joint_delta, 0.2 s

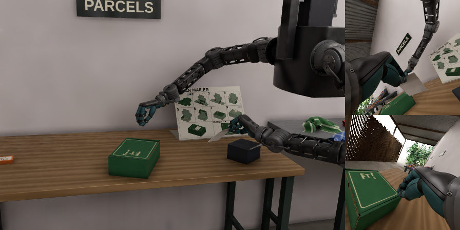R joints 70 63 -100 92 -13 -8 109, 643 -293 153, 37 30 -88, 88 19 44, 0, tips 15 44 124, 24 51 126, 6 53 125, -10 41 60. L joints -11 41 -52 126 33 13 -20, 302 -46 184, 49 -72 -48, -27 41 -87, 0, tips 15 -42 123, 17 -51 125, 6 -45 63, -10 -42 56. Torso joints 410. Base. Camera 884 1236 597, -24 -94 -25, -97 24 3

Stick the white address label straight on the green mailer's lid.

R501498501498500500500500t500502499i499498499m500500499r500500500 L502499501499500499500500t503476488i506526486r500500500 B498500500
